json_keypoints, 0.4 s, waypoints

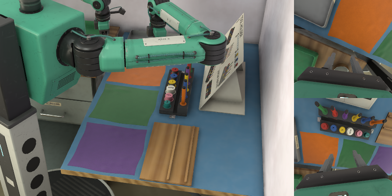R 506 -200 203, -4 0 -100, -65 -76 3, 63. L 532 120 123, 5 -4 -100, -74 -67 -1, 50. Base. Camera -768 -1149 1158, 63 49 -60, 62 -79 0
{"right": {"points": [510.7, -200.0, 322.6, 533.2, -168.5, 201.6, 478.7, -231.6, 203.7]}, "left": {"points": [525.9, 124.8, 242.5, 505.9, 97.0, 122.3, 557.7, 143.9, 123.1]}, "base": [0.0, 0.0, 0.000]}

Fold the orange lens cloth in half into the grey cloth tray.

{"right": {"points": [574.6, -164.6, 264.1, 601.7, -141.1, 143.5, 541.7, -187.4, 144.8]}, "left": {"points": [531.8, 89.4, 226.2, 505.4, 66.9, 106.1, 563.1, 106.3, 106.4]}, "base": [-0.1, 0.1, 0.000]}
